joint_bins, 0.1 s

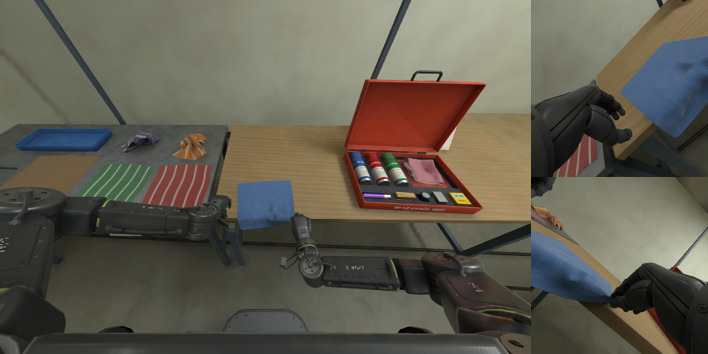R joints 34 41 -96 110 -51 -75 109, 446 -103 27, 66 5 -75, 74 6 67, 0, tips 11 34 106, 17 44 106, 3 41 105, -10 38 102, -23 40 92. L joints 73 49 -115 121 5 -63 99, 466 144 61, 18 -2 -98, -98 12 -18, 24, tips 13 -22 104, 18 -58 105, 3 -59 105, -10 -58 102, -24 -60 91. Torso joints 769. Base. Head 0 49. Camera 131 1 636, 66 0 -75, 0 -100 0

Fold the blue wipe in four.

124 128 132 128 126 130 127 2 128 128 128 128 128 128 128 128 128 128 128 128 128 128 128 131 121 130 119 138 129 124 65 128 131 129 128 126 128 128 126 129 128 128 128 128 128 128 129 128 128 128 128 128
